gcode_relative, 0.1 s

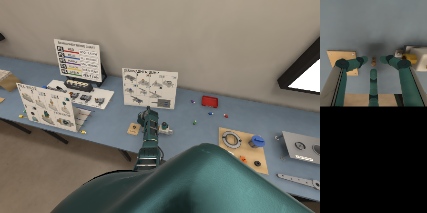R 437 -310 857, -1 0 -100, -100 2 1, 34, tips 0 -25 153, 22 13 152, -22 13 152. Base. Head -49 54. Camera 78 -55 1716, 38 -44 -81, -75 -66 0

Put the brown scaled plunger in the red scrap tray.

G91 G1 X-0.2 Y0.0 Z-1.6 A0.0 B0.0 C0.0 S33.7
